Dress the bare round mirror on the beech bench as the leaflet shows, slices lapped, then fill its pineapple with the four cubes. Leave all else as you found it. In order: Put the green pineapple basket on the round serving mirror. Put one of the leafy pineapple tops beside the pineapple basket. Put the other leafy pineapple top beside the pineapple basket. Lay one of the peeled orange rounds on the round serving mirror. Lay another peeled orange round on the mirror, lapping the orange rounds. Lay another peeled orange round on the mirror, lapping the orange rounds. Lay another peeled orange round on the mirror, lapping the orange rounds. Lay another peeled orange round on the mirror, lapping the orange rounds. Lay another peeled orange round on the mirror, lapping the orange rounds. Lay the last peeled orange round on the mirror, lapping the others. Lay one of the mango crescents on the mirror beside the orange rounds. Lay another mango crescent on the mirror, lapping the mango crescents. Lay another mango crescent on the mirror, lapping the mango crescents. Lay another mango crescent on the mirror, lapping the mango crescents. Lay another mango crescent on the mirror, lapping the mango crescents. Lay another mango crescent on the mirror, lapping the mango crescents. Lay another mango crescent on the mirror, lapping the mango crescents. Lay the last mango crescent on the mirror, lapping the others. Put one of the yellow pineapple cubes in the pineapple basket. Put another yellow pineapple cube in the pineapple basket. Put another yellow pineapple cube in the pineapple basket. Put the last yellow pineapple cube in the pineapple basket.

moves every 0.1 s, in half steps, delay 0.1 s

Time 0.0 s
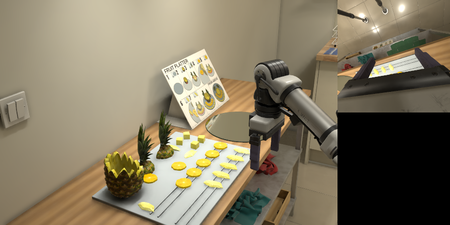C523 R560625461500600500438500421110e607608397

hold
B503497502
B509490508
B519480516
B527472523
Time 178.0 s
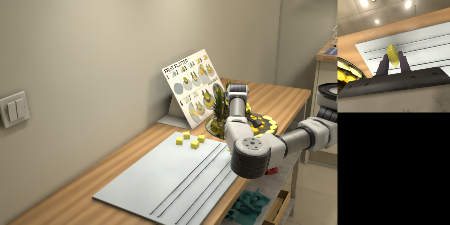C523 R555667546500600500449500414026e549620457

hold
hold
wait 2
R513500520500502500500
R530500542500504500500
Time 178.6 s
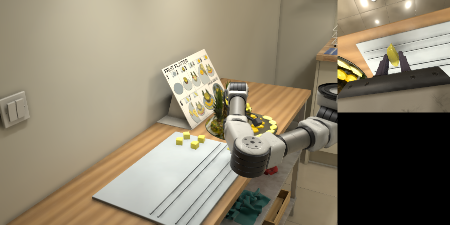C523 R556667546500600500449500414027e548620457

R542502561499506498500
R549502571499506498500
R556502581499508498500
R563500588501508497500e462494621
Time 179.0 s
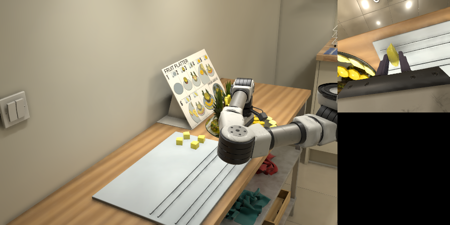C523 R565667559501600499446500416027e541618471

R566502593499508496500e467498625
R566502593499508496500e478496630
R566502593498510497500e486498631
R564502594499510498500e495496628
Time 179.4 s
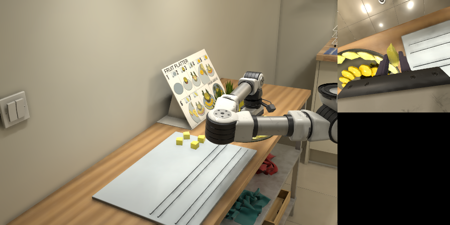C523 R578668577503600497441500420027e535617496

R563502595501510497500e507498627
R562502594501508497500
R560500595499508496500
R557502597498508497500
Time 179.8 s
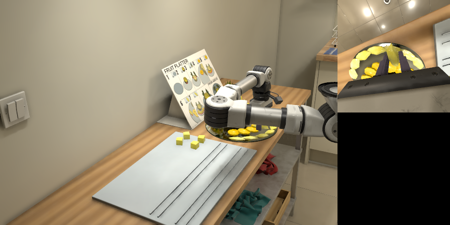C523 R591668597505600496436500423027e536616523

R553502599498510497500
R550502601501510497500
R539500603501510497500
R529500606499508498500
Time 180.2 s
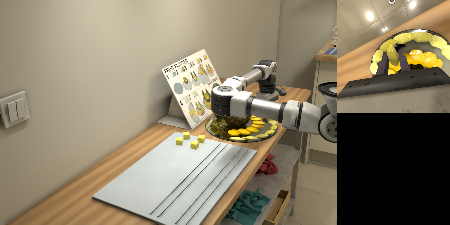C523 R602668617507600494431500428027e544616546

R510502606499508498500
R492504604501508497500
R478508594501506497500
R474516577500504500500
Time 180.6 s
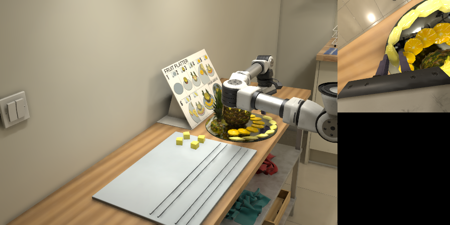C523 R603669639509599492427501432027e555616563

R477528556501504502500
R484536537
R489534519
R494526506500500500500
